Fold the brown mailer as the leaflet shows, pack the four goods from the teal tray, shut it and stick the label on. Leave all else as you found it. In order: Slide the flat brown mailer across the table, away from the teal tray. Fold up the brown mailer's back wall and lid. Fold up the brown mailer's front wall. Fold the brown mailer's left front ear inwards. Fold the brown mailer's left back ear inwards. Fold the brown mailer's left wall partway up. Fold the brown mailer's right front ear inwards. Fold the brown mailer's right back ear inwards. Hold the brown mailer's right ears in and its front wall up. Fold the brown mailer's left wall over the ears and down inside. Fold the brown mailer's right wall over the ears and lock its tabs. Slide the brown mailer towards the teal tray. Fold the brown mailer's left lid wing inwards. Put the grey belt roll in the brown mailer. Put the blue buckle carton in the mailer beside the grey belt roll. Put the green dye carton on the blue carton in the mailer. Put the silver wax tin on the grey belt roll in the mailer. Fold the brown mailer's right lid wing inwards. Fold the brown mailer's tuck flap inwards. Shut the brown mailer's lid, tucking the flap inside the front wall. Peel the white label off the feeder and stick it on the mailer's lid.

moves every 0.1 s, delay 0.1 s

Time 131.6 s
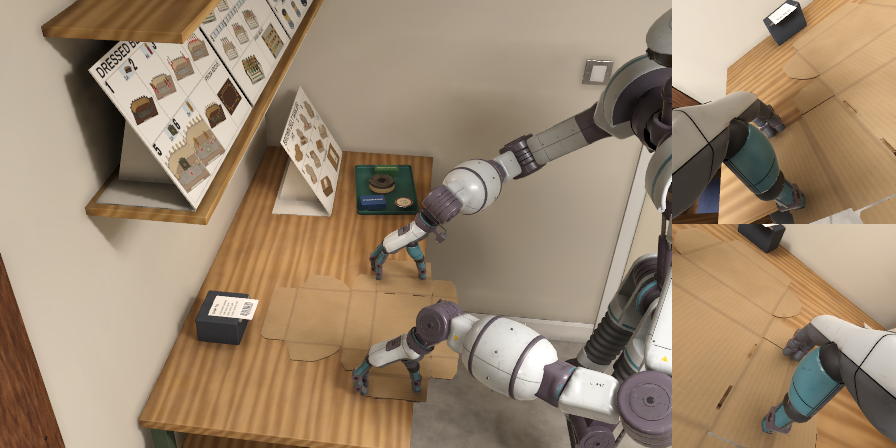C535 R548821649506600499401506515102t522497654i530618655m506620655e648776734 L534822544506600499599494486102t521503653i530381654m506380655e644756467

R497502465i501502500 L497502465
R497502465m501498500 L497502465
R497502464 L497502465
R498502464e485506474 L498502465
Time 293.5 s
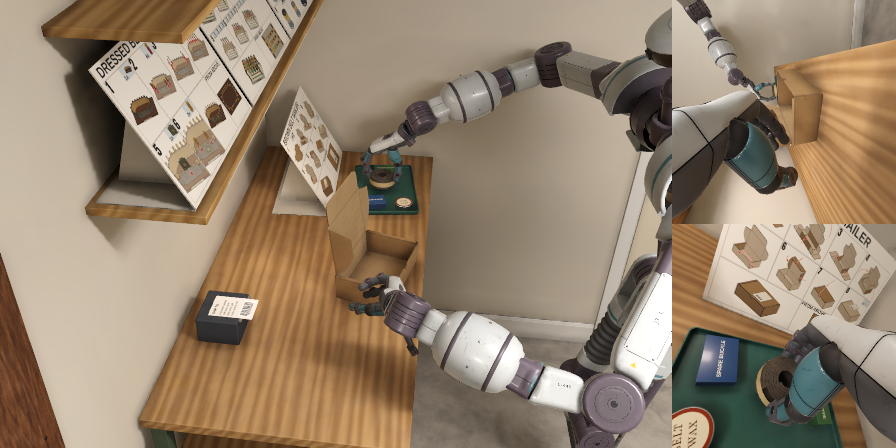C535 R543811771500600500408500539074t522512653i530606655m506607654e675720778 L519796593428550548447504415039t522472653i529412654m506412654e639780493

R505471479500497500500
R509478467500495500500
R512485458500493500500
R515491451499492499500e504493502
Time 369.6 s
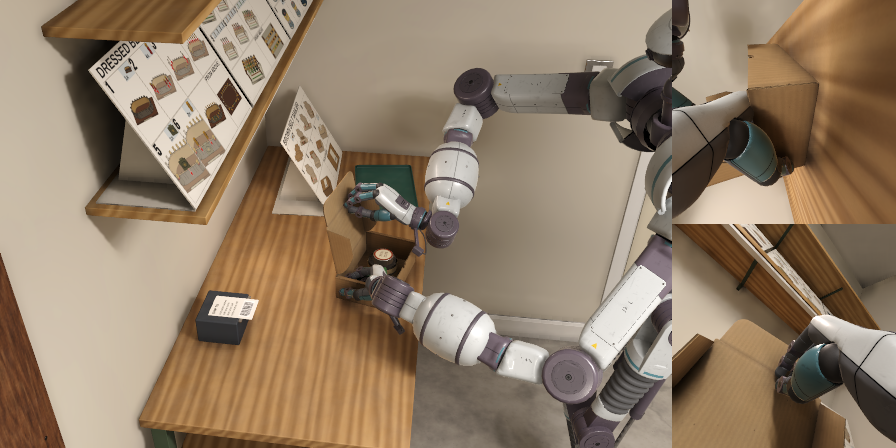C535 R516773663416540536463408516004t521546653i530572655m505571655e608724733 L511818630425552541454504411003t521458653i529435654m506435655e630790522

R513480495493501483500t500487500i500512499m500512499
R508482496493500482500m500506500
R505481497493500482500e506478513 Lt503471489
R504481499492500482500e506477512
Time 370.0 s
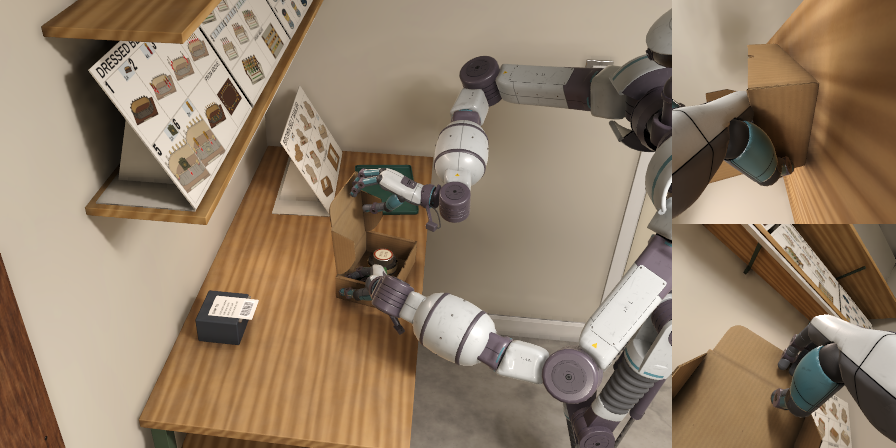C535 R522765661428562531443422524035t521530653i530586654m506586654e612718740 L511818630425552541454504411003t521458653i529435654m506435655e630790522

R502481499492500483500e505478510
R500483500492500482500e505481510
R497482501493500482500e504481508
R495482502493500482500e504481506
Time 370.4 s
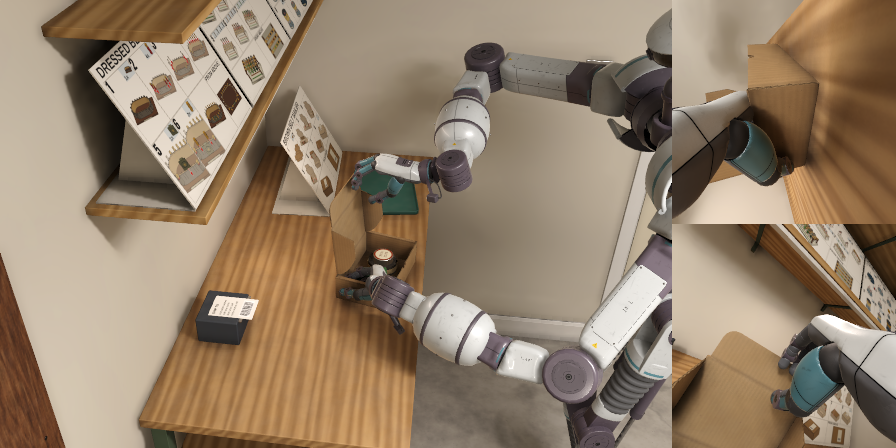C535 R524759661446581523426441532036t521530653i530587654m506586655e614709745 L511818630425552541454504411003t521458653i529435654m506435655e630790522

R493482503492500482500e504480505
R492483503492500482500
R491485504492500482500
R488485504493500483500
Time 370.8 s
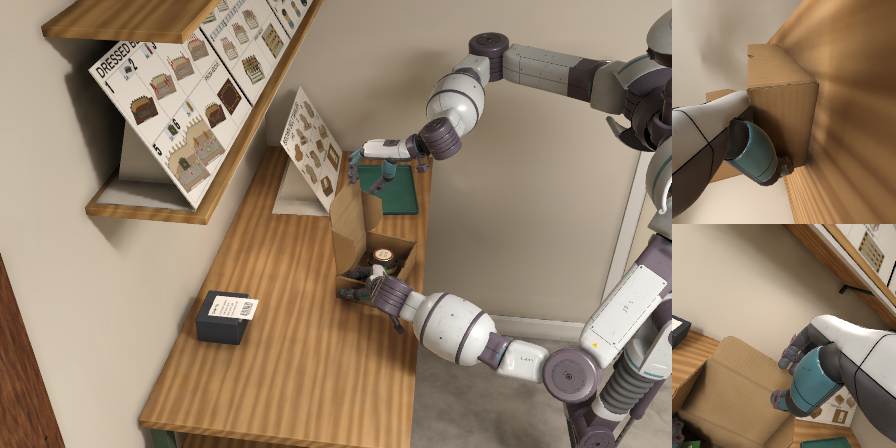C535 R523752661467593514414464537036t521530653i530587654m506586655e615701747 L511818630425552541454504411003t521458653i529435654m506435655e630790522

R484488506493500483500
R480492508492500482500
R476495510492501482500e493490493
R474497511492500483500e490491490
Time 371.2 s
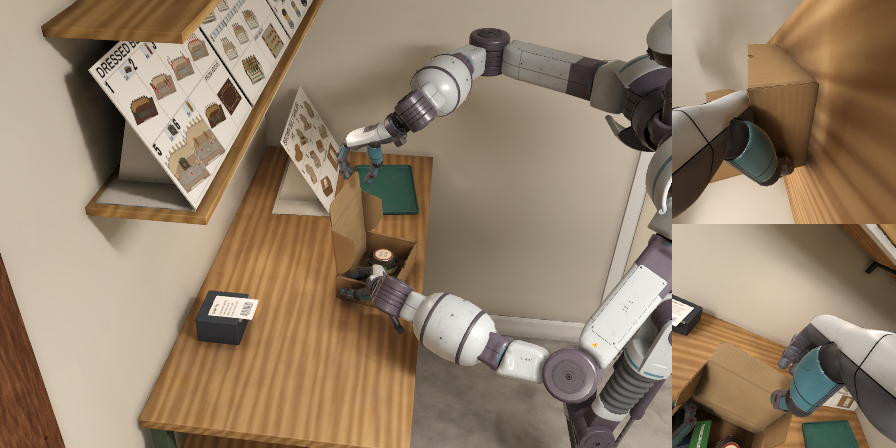C535 R518748663492600504408491539036t521530653i530587654m506586655e614697746 L511818630425552541454504411003t521458653i529435654m506435655e630790522

R480498508495500488500
R490500504
hold
hold
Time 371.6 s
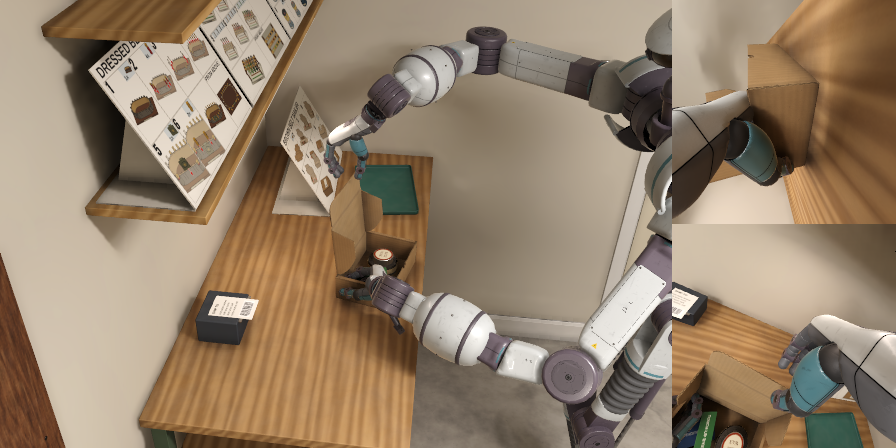C535 R512747666506600498408506539036t521530653i530587654m506586655e611695743 L511818630425552541454504411003t521458653i529435654m506435655e630790522

hold
R496508500499500498500
R494516499498500497500
R495519499499500497500
